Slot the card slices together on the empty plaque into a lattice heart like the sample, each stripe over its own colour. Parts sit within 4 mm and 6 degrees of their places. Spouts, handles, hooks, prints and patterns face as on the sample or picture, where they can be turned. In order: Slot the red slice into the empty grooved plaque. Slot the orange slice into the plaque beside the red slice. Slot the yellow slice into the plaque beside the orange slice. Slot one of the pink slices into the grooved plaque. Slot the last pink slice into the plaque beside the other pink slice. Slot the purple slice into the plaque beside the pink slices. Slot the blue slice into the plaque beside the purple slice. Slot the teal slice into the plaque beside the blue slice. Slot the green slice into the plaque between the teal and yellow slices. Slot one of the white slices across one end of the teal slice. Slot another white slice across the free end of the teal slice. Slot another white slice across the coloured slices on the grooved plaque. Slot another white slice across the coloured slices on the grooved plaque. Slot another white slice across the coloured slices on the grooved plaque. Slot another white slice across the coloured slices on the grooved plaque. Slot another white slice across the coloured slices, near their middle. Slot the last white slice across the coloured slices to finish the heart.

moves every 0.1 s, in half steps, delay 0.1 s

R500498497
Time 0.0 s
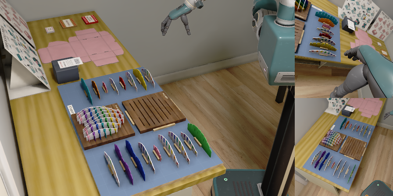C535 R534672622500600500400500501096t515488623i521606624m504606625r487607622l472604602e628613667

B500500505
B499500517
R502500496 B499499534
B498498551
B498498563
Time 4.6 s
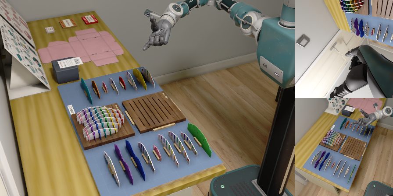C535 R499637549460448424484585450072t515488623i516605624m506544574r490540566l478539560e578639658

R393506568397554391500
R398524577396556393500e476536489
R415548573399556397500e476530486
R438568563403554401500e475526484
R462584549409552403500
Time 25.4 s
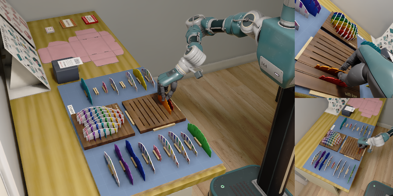C535 R519715551486599496405485472000t515536624i517551626m507545563r490542556l478542551e561673642

Rt500496500i499509498m500498507r501497505l501498506
Rt501500500i500503500m500498504r500499506l500499504
Ri500498501m500500502
R504498499t500502500m500500502r500501503l500500502
R504490499r500500502
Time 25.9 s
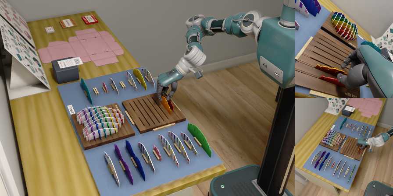C535 R519715551486599496405485472005t515532624i516562625m507542570r490540564l478540557e561673642

R503476500m500500502r500500502
R501464502m500501502l501500501
R501458504
R492466519
R480482539m499501501l500499501
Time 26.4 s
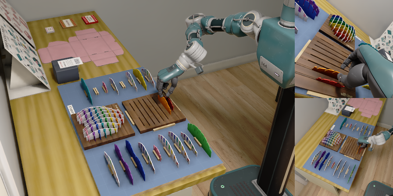C535 R519709551486599496405485472004t515533624i515561626m507543573r490540566l479540559e560671643

R469496561500498497500
R462498577
R457498584500498497500
R457498586500498497500
R457498586500496497500
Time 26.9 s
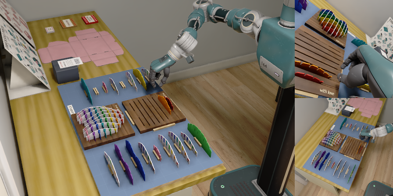C535 R510707567488599497405487471004t515533624i515561626m506544574r490540566l478539559e570655654

R455498588
R457498586499498498500
R457498586500498497500
R458498585
R460498581502498499500
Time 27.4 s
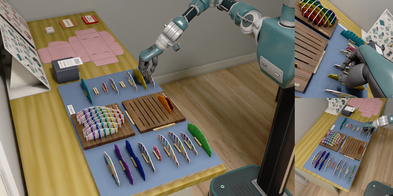C535 R498707590491599496406490468004t515533624i515561626m506544574r490540566l478539560e580638659

R469500566
R478498546500498500500
R489498524
hold
hold
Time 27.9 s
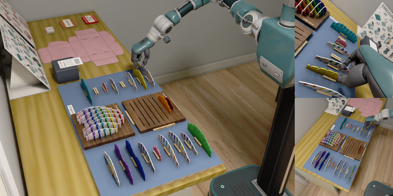C535 R490707605491600496406491467004t515533624i515561626m506544574r490540566l478539559e582633660

R503500497
hold
R503506497
R504518499
R504526499
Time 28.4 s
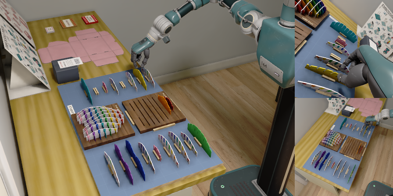C535 R490708606491600496406490467004t515533624i515561626m506544574r490540566l478539559e582634660

R504528499
R503522497t500504500i500495500
R502516499500500500500
R502508499t500504500i501494500
Rt500504500i501494500
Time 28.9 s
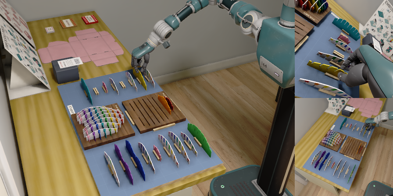C535 R490714606492600496406491467000t515536624i516557626m506544574r490540566l478539560e581636660

Rt500504500i501495499
Rt500504500
Rt500501500i500496499
Rt501506498i501495499m500500499r500500499l500501499
Rt501511496i501492497m501500497r500500497l501500497
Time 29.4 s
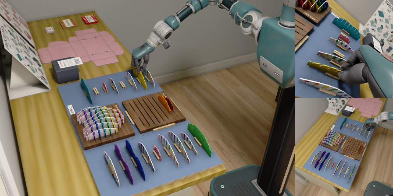C535 R490714606492600496406491467000t515537625i517551626m506544574r490540566l478539559e581636659

R503492497t501510496l501501497
R503478497i501490497m500500497r500500497
R507468487m500500497r500500497l501501498
R515468470m500500497l500500498
R526476446i501492497m500500497r500500497l500500498
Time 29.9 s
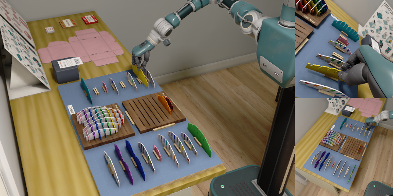C535 R491710604492600496406491467000t515538624i517550625m506544570r490540562l479540556e581635660

R533488422503500500500
R538496407t502510497i501493498m500500497r500501497l500501498
R542498402
R542498402501500502500i501494498m500500497r500501497l500501498
R543500401
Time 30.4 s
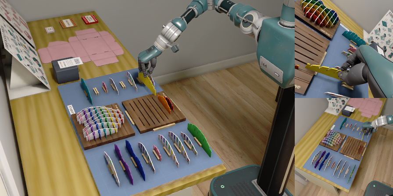C535 R500707583491600497406491467000t515539624i517551625m506544566r490541558l478541553e577642658

R542500402503500500500e451574468
R542500402503500500500m500501498r500501499l500501499
R540498403
R541502408503500500500
R534500424
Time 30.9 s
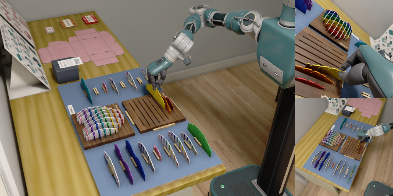C535 R510707559490600499406491466000t515539624i517551625m506545563r490542556l478542551e564662649

R524498447
R513500472
R508500488
hold
hold
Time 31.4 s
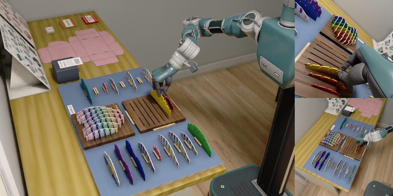C535 R514707549490600500406491466000t515539624i517551625m506545563r490542556l478542551e557673639

hold
R500500500500504503500
R499502498498512504500
R499506498498512504500
R500506497
R502508499500502500500
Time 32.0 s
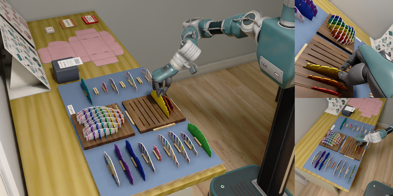C535 R513708549488599500405489472000t515539624i517551625m506545563r490542556l478542551e557674638

R502508499
R503510497
R503510497
R505508496
R505504493
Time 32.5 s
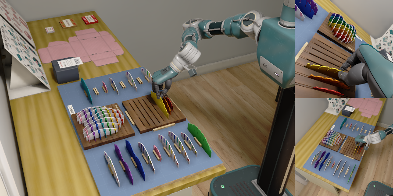C535 R513711549489599500404489473000t515539624i517551625m506545563r490542556l478542551e557676637

R505502493
R503504497497500500500
R501506502496500498500
R501506504495500497500
R500506503496500498500
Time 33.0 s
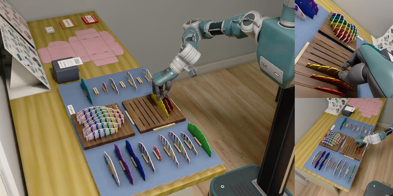C535 R514712548489599498404489473000t515539624i517551625m506545563r490542556l478542551e557676638

hold
hold
hold
Rt502507498i501495498r500501499
Rt500502500i500498500r500501500
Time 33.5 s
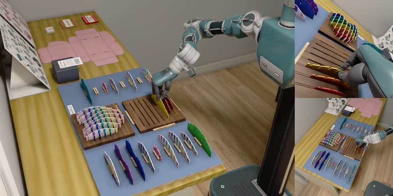C535 R513712548490599496404489473000t515539624i517551625m506545563r490542556l478542551e558675639

Rt500499500i500501500r500499500
Rt500498500r500499500
Rt500498500i500502500
Rt500498499i499504500
R504498499t500495499i498511500m500499502r500500502l500499501
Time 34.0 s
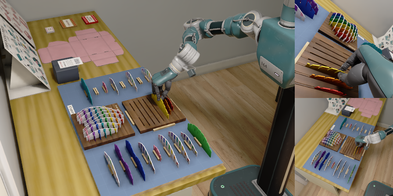C535 R513713549490599496404490473000t514535624i517550625m506545563r490542556l478542551e558676639

Rt501494500i498516500m500499506r499501504l501498503
Rt501496500i499510499r500499504l501498506
Rt501500501i500503500r500499503l500499504
Rt500502500m500500502r500497504
Rm500500502l500500502
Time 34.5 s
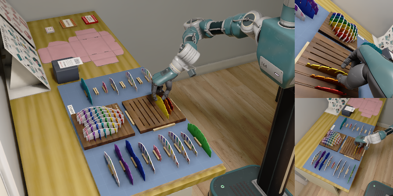C535 R514713549490599496404490473007t515531624i516562625m506544568r490541561l478540556e558675639

R503496497m500500502r500499503
R504486499t500501500m500500502r500500502
R504476499m500500502l500500502
R503462497m500500502r500501501
R501458489m500500502r500501501
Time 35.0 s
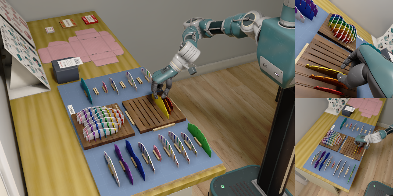C535 R514709549490599496404489473004t515533624i516561626m506544571r490539565l478540559e558675639

R499468467500498500500m500500502r500501501l501499501
R498484443m500500502
R496496416499498498500e453536420
R495498399502498499500e448536401
R496498390502496499500e452532390
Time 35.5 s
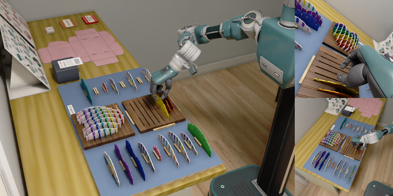C535 R513704535491599496405490472004t515533624i516561626m507543574r490540566l479539560e550679627

R497498387e459526389
R496500390500498500500
R496500390500498503500
R495508389498496501500
R495518389500496500500
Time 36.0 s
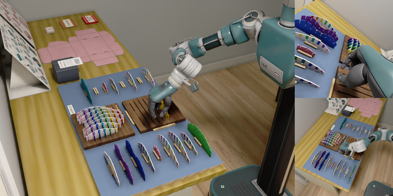C535 R511704506491600496405490469004t515533624i516561626m507544574r490540566l479539560e540685598

R496532396e496506408
R498538404500498500500
R498532430498498501500
R499520457498498501500
R501510482
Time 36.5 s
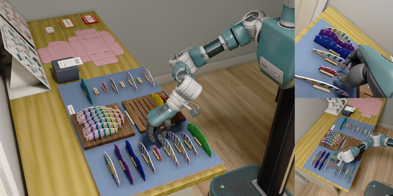C535 R510712483492600497406491467004t515533624i516561626m507544574r490540566l479539560e539687575

hold
hold
hold
hold
R501510502
R501522502
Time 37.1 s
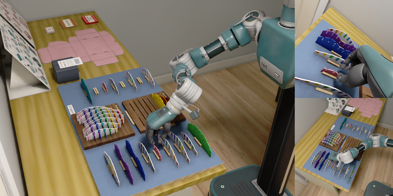C535 R510713482492600496406491467004t515533624i516561626m507544574r490540566l479539560e540688573

R501528502
R502526499t500502500i500497500
R502520499t500504500i500495500
R504514499i500495500
Rt500504500i501494500
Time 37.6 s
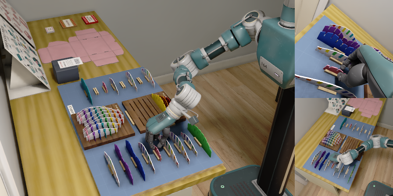C535 R509719482492600496406491467000t515535624i516558626m507544574r490540566l479539560e541690574

Rt500504500i501494500
hold
Rt499504500
R502500499t500503499i501495498l500500499
Rt500507498i501491497m500500497r500500498l500500498
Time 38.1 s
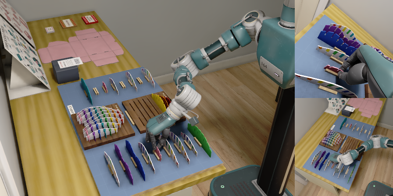C535 R510719482492600496406491467000t515539625i517553626m507544574r490540566l479539560e541691574

Rt501508497i501490497r500500497l501500497
Rt501509497m500500497
R502496499i502490497m500500497r500500497l501501497
R502490499m500500497r500500497
R501478504i501492497m500500497l500500498
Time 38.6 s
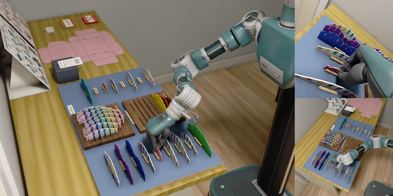C535 R509719482492600496406491467000t515539624i517551625m507544570r490540562l479539556e541691574

R499466511501500502500m500500497r500500497l500500498
R492462532e486480524
R482468558504500502500m500500497r500501497l500501498e486478550
R474478583507500502500e490482570
R471490595508500504500e497488582
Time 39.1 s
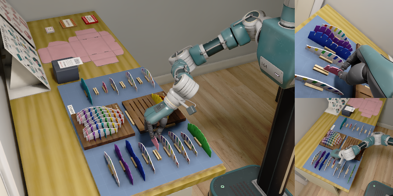C535 R506712491490600498406490467000t515539624i517551626m507544565r491540558l479540553e539687580

R468498600508500504500m500501498r499501499l500501498e503488590
R469500602508500504500e507484592
R469500599507500502500
R471504595507500502500r500501499
R475506577507500502500
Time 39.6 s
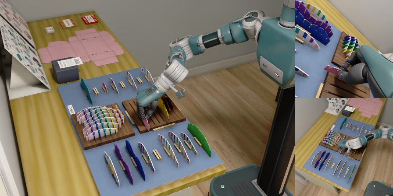C535 R498711517488599504406490466000t515539624i517551626m507545563r490542557l478541551e540683602

R484508554
R493506529504500502500
R499504511
hold
hold
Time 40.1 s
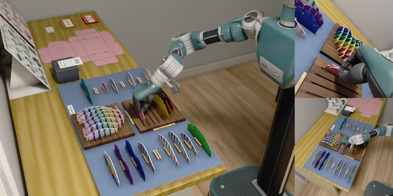C535 R494713528486599508407490465000t515539624i517551626m507545563r490542556l478541551e543682613

hold
R499500498
R496502498500502497500
R497504497
R500506497
R503508497
R504508499
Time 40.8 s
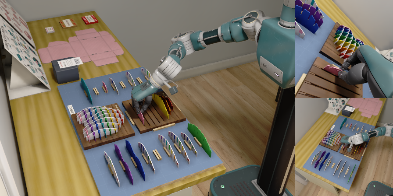C535 R493714527488599508406491466000t515539624i517551626m507545563r490542556l478541551e543682612

R503508497t502509497r500501499
R502508496
R505506493
R507504492
R505504496495500497500
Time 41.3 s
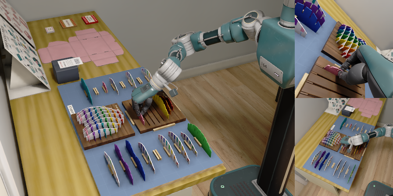C535 R493716527488599508406491466000t515539624i517552626m507545563r490543556l478541551e543683612

R501506502488500494500
R498508507485500494500
R499508508485500494500
hold
R503502500496500498500
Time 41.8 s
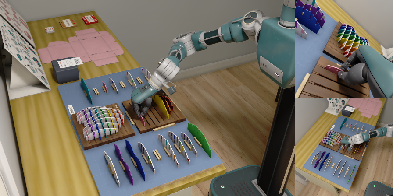C535 R493718527492600499406492467000t515540624i517552626m507545563r490543556l478541551e545684615

hold
hold
Rt501507498i501494498
R502500499t500502499i500498499
Rt500499500i500501500
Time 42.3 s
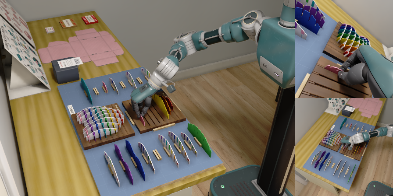C535 R493718527493600497406492467000t515540624i516552626m507545563r490543556l478541551e546684616

Rt500498500i500501500
Rt500498500i500502500
Rt501498500i500502500
Rt500495500i499507500m500500502r500499501l500499501
Rm500499505r500499502l501498503
